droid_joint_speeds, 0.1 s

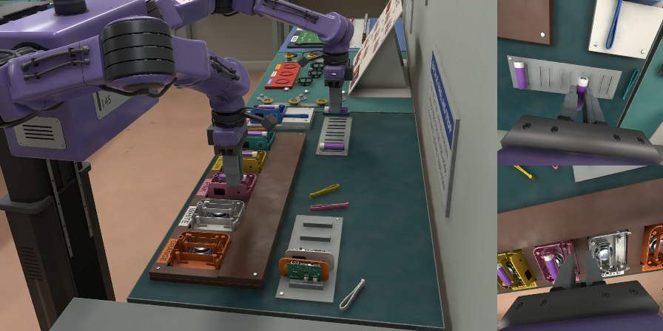R joints 108 14 65 114 77 77 68, 355 19 81, 1 0 -100, 9 -100 1, 21. L joints 113 74 52 90 -58 -88 41, 493 478 74, 1 0 -100, -4 100 0, 16. Torso joints 733. Base. Camera 723 -953 618, -29 85 -44, 95 30 -6

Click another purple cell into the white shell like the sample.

[0.04, 0.44, -0.22, -0.31, 0.09, 0.02, -0.80, 0.78, 0.06, 0.02, 0.03, 0.77, -0.14, -0.04, -0.68, 1.00, 0.001, 0.000, 0.000, 0.00]
